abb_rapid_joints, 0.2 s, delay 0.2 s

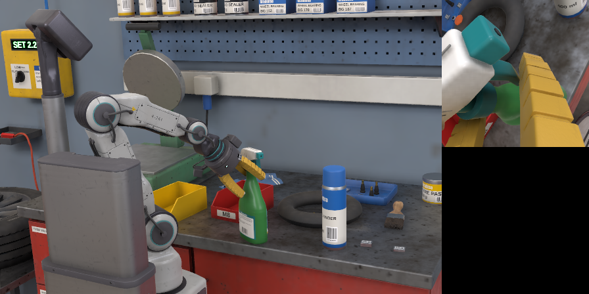R joints 29 -26 143 18 26, 326 -148 1080, 62 -34 -71, -71 -64 -31, 64. Torso joints 425. Camera -1217 -929 1630, 84 47 -25, 48 -88 -5
MoveAbsJ [29.0,-26.2,143.2,17.9,25.9], vmax, fine, tool0;
g_MoveTo 63.7;
Set_torso [425.5];

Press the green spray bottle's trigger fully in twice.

MoveAbsJ [28.4,-25.7,142.6,18.5,26.7], vmax, fine, tool0;
g_MoveTo 41.6;
